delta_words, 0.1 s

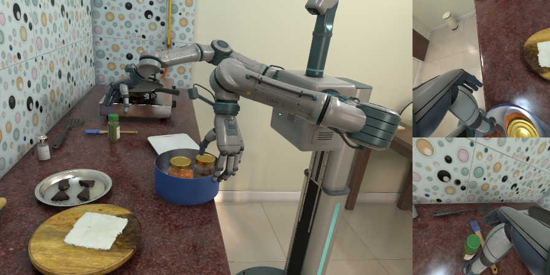R -323 365 1157, -20 94 -27, -82 -1 57, 93, tips 15 -10 122, 21 103 119, 4 105 123, -13 105 119, -28 102 98. L 35 360 712, -33 90 29, -44 -42 79, 74, tips 15 -3 122, 21 -92 122, 4 -92 123, -13 -92 119, -28 -93 103. Camera 501, 3 37 93, 100 -7 0

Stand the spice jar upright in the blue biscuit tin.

R right 0 tipaway 0 L up 1 tipaway 0 open 1t500500500i500499500m500499500r500500500l500500500
